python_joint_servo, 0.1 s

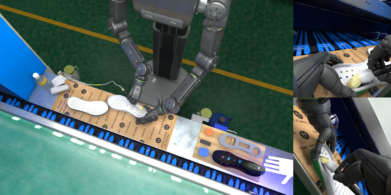R joints -2 14 -51 97 -45 -59 54, 408 -53 62, 31 -23 -92, 94 18 28, 9, tips 17 26 105, 17 50 105, 2 44 105, -10 40 101, -23 42 92. L joints 7 11 -29 67 80 -31 -18, 449 3 26, -14 -75 -65, -98 18 -1, 71, tips 14 3 104, 18 -80 105, 4 -81 105, -10 -81 102, -23 -79 90. Torso joints 853. Base. Camera 781 188 1252, -33 -14 -93, -34 94 -2
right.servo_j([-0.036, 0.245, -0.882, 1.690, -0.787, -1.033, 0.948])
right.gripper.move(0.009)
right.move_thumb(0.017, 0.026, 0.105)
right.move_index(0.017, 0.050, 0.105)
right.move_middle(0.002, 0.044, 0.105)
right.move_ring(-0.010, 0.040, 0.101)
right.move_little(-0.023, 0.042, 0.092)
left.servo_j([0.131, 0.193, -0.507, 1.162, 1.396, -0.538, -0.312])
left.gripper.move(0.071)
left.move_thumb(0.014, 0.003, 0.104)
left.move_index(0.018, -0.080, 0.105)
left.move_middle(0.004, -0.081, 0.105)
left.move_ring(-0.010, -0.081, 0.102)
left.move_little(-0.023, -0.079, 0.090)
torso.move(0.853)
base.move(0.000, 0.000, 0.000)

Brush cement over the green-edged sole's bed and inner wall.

right.servo_j([-0.054, 0.295, -0.869, 1.732, -0.763, -1.028, 0.930])
right.gripper.move(0.000)
right.move_thumb(0.010, 0.048, 0.096)
right.move_index(0.017, 0.036, 0.100)
right.move_middle(0.003, 0.038, 0.102)
right.move_ring(-0.009, 0.038, 0.100)
right.move_little(-0.022, 0.042, 0.091)
left.servo_j([0.135, 0.192, -0.507, 1.155, 1.400, -0.542, -0.312])
left.gripper.move(0.056)
left.move_thumb(0.014, -0.004, 0.105)
left.move_index(0.018, -0.078, 0.106)
left.move_middle(0.004, -0.080, 0.105)
left.move_ring(-0.010, -0.080, 0.102)
left.move_little(-0.026, -0.078, 0.090)
